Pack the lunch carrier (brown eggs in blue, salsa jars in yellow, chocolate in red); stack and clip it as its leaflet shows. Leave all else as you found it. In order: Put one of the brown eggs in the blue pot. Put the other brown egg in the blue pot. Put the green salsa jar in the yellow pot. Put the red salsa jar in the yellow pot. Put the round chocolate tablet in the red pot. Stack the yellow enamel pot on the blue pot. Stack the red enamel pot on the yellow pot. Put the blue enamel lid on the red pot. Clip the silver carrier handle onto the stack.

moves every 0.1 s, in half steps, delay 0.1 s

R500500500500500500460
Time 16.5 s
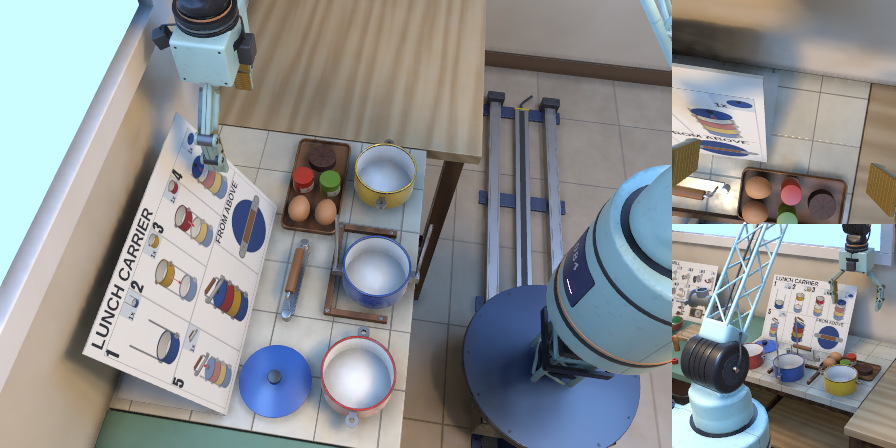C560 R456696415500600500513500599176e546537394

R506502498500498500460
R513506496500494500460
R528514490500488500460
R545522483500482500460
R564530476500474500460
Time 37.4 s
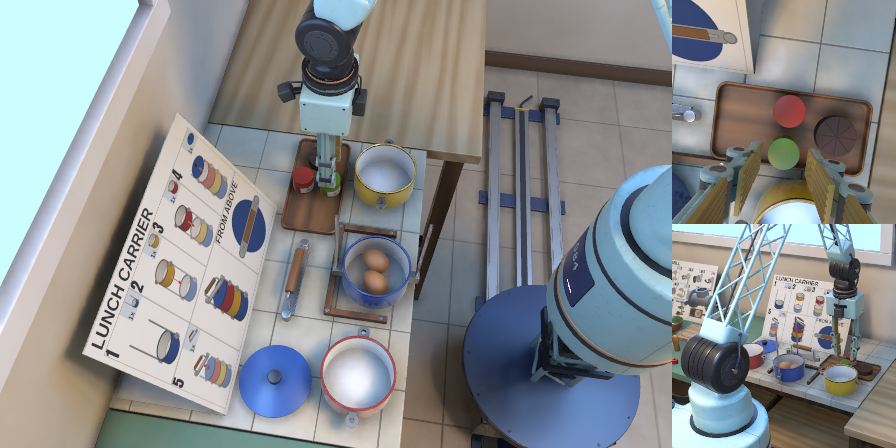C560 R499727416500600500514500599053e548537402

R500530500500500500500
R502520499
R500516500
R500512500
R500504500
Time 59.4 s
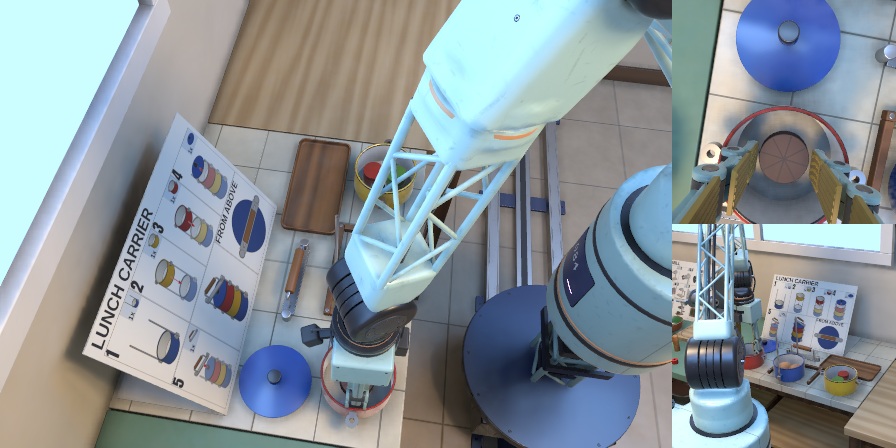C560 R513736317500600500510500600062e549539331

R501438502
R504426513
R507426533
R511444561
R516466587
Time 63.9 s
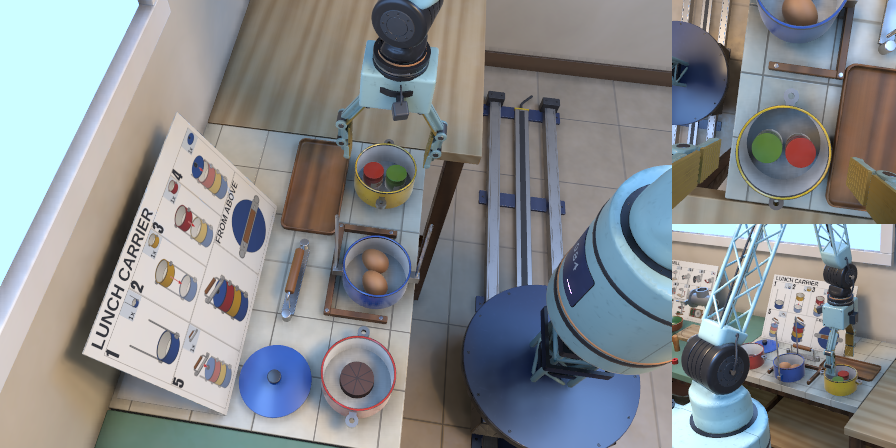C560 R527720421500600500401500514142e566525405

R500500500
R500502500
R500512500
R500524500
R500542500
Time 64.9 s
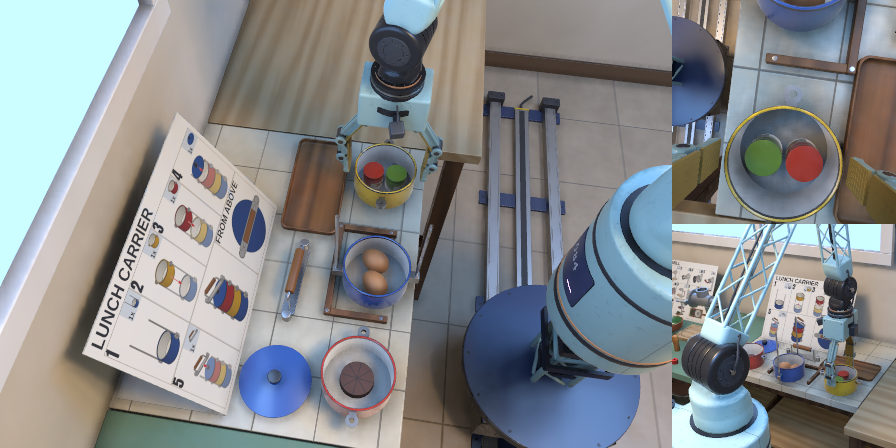C560 R527732421501600500401501514142e555534409

hold
hold
R500500500
hold
R500502500500500500470
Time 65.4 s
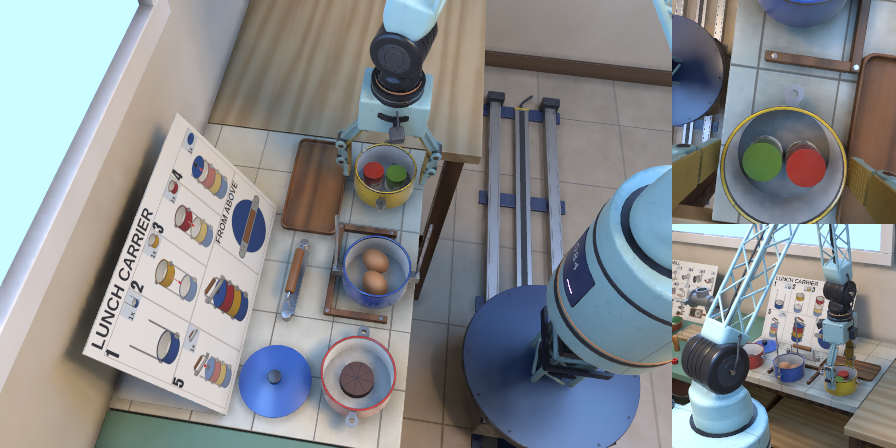C560 R527735421500600500401500514142e553536410

R500500500
hold
hold
hold
hold
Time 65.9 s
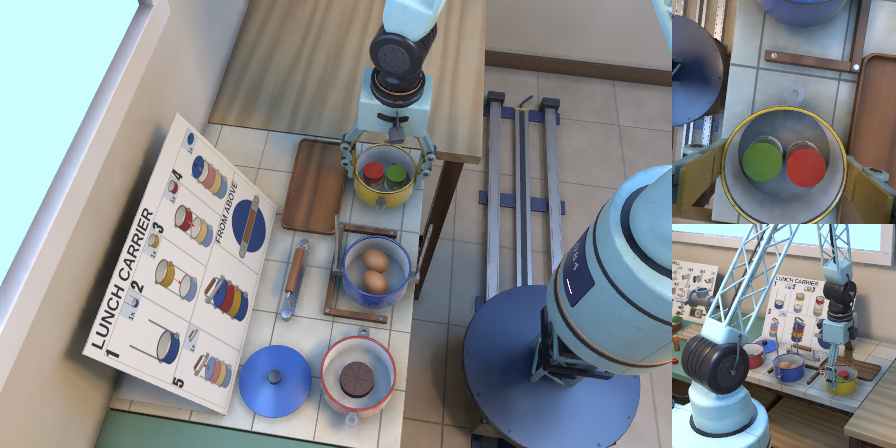C560 R527735421500600500401500514123e552536410

R500498500
R500488500
R500472500
R500444500500510500500
R500420500500520500500
R499404498500530500500
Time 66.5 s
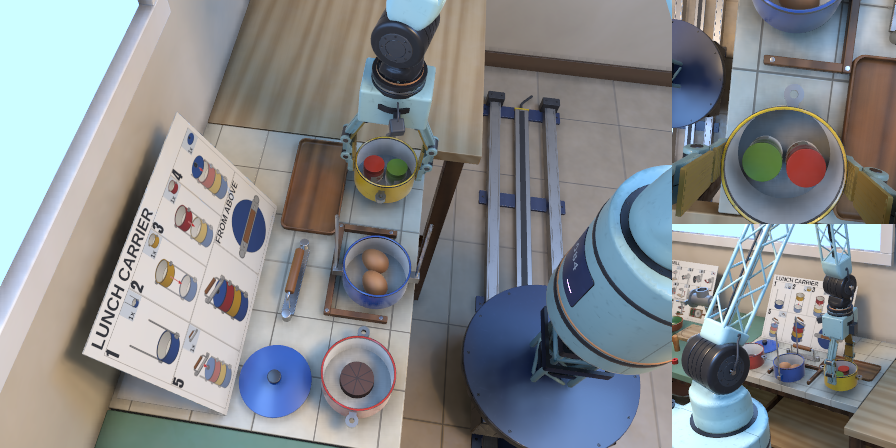C560 R527727421500600500402500519123e557531408

R499402498500536500500
R500404500499538498500
R500404500499538498500
R498408494498538501500
R497414488500540500500
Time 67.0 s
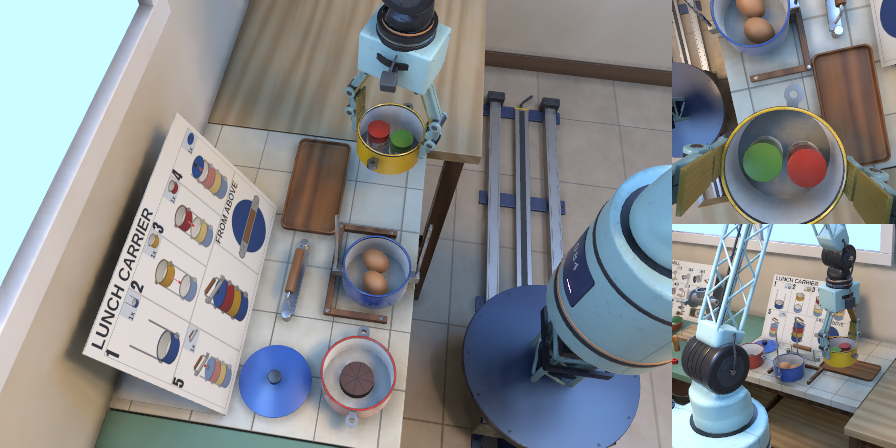C560 R527700420500600500415500553123e584514397

R497422480500540500500
R496430472499540498500
R496438464498538499500
R494448456498538501500
R494456448498538501500
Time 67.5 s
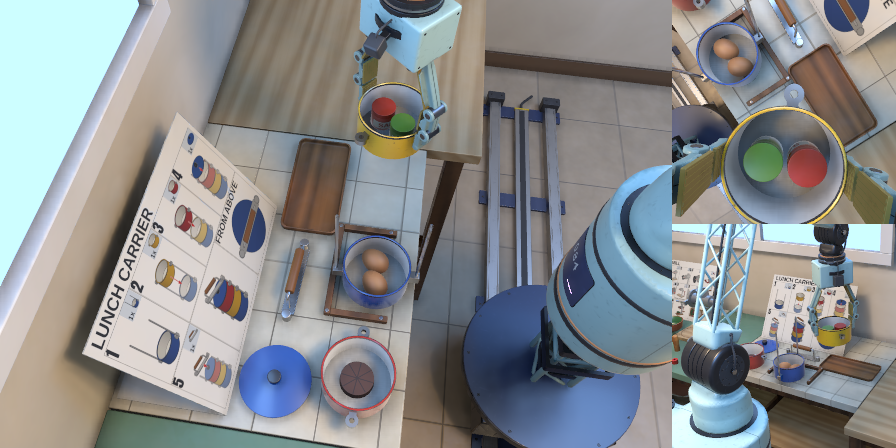C560 R526684413500600501437499578123e596508389

R493464438498538501500
R490472428498538499500
R490480422496538499500
R490488411496538501500
R490494405496538501500
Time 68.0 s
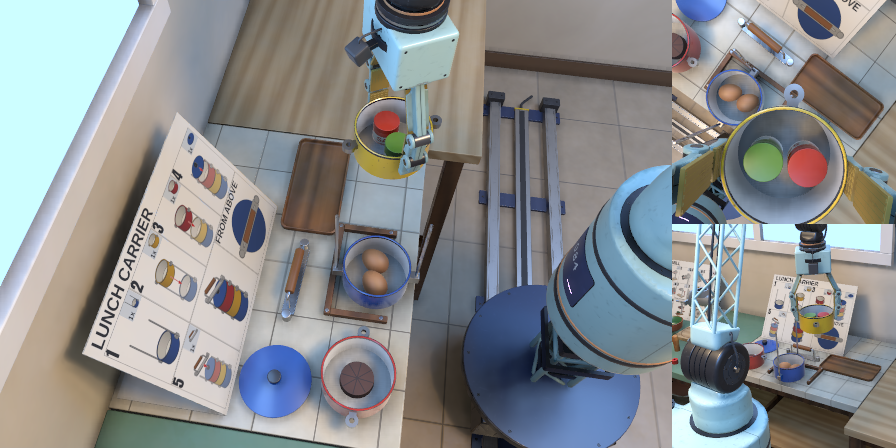C560 R524676393500600502472498596123e604505378

R488500399496538501500
R489502401494538502500
R492500413494532500500
R494500427494526500500
R494500450494520500500
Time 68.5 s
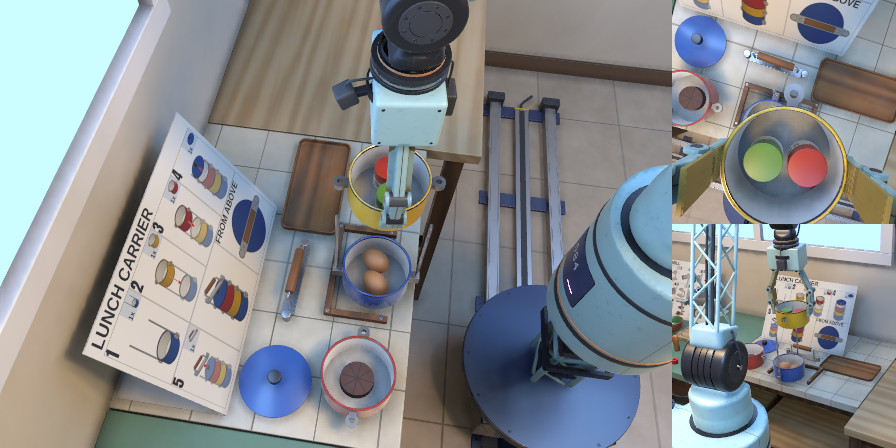C560 R522676372500600503501497600123e603505371

R495502468494512502500
R498500486
hold
hold
hold
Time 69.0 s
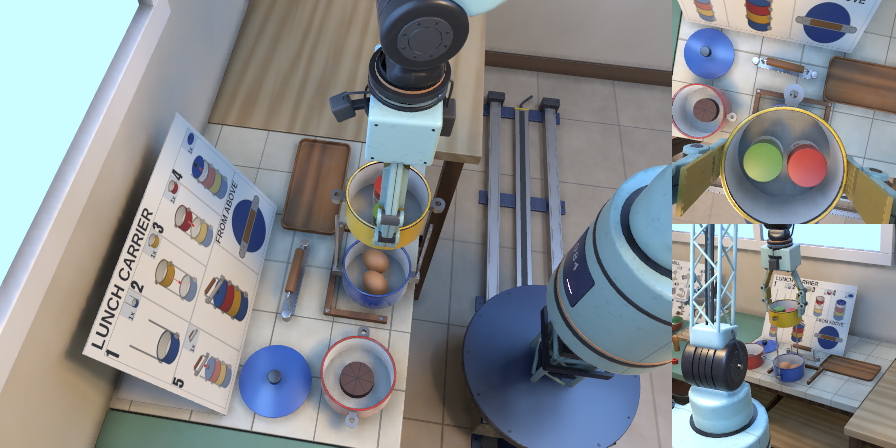C560 R521676366500600500509500600123e603505369

R500510500500502500500
R500522500
R500540500
R500548500
R500544500
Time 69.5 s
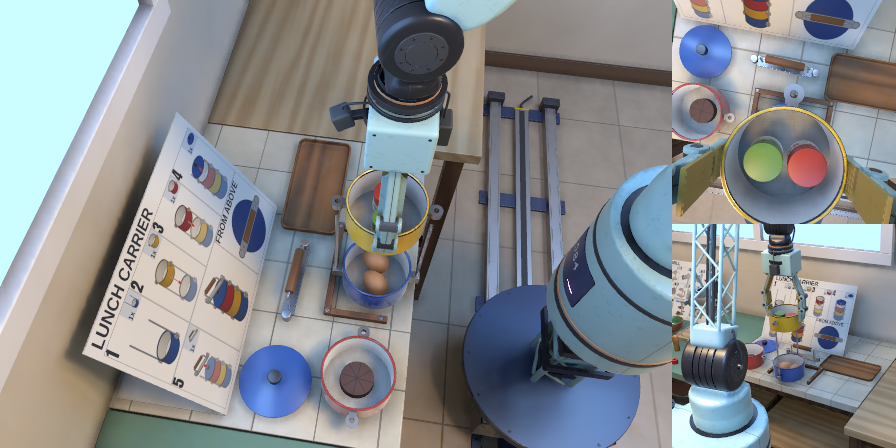C560 R522682366500600500510500600123e598507369

R500530500
R502520499
R500518500
R500518500
R500518500
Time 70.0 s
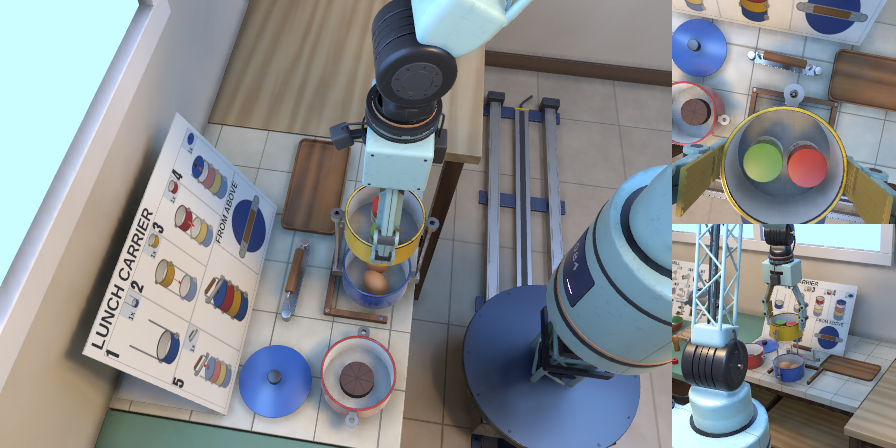C560 R521691366500600500510500600123e590510369

R500516500
R502512499
R502506499
hold
hold
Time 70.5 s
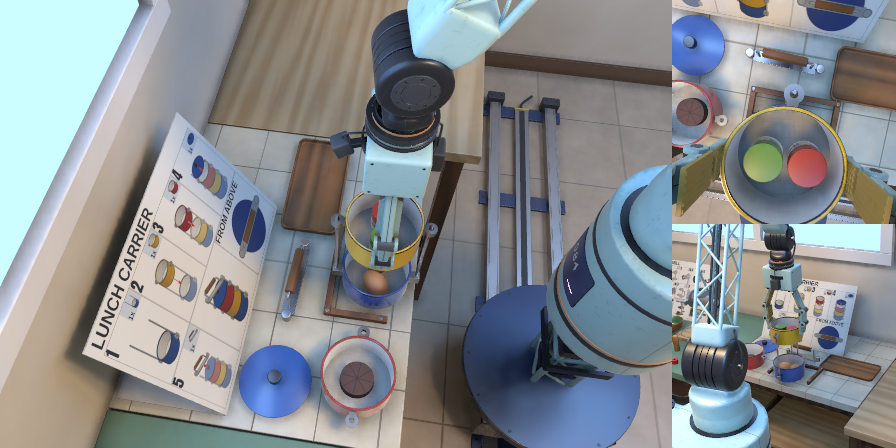C560 R522694366500600500510500600123e587511369

hold
R498506501
R500520500
R500540500
R500558500
R498572501
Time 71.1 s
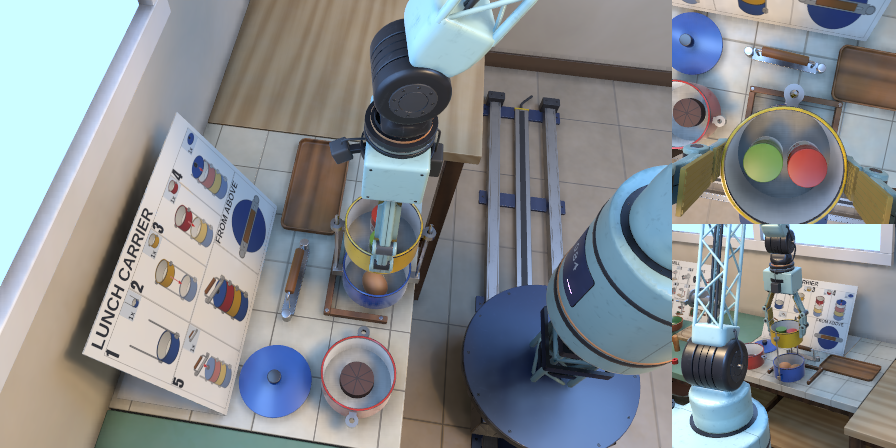C560 R522699366500600500510500600123e582513368

R500576500
R502564499
R502548499
R502532501
R502522501
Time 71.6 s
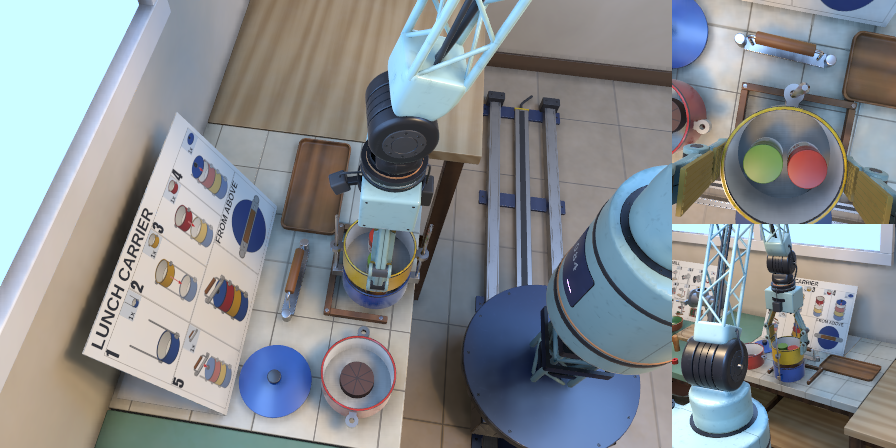C560 R521716366500600500510500600123e565522368

R500514500
R500510500
R500506500
hold
hold
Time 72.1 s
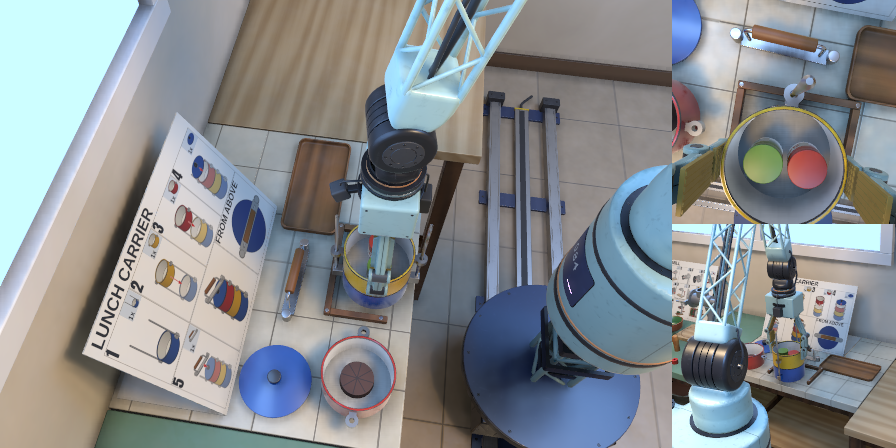C560 R522721366500600500510500600123e560524368

hold
R500498500
hold
hold
hold
R500500500500500500519
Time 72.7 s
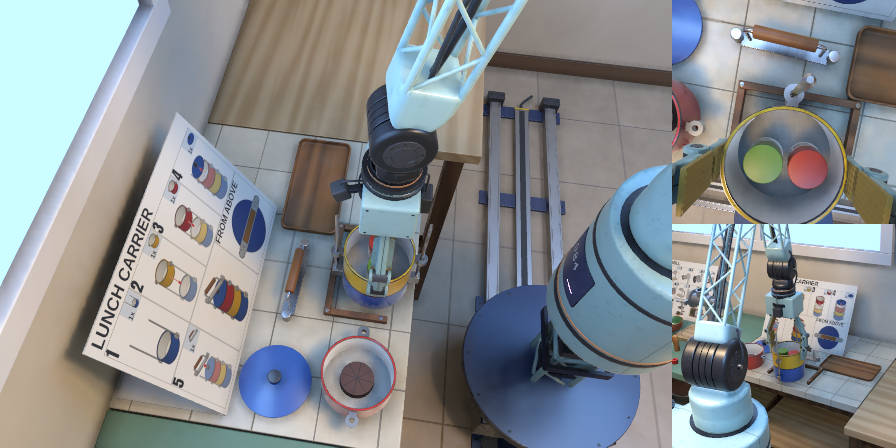C560 R522721366500600500510500600123e561524367

hold
hold
hold
hold
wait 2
R500492500
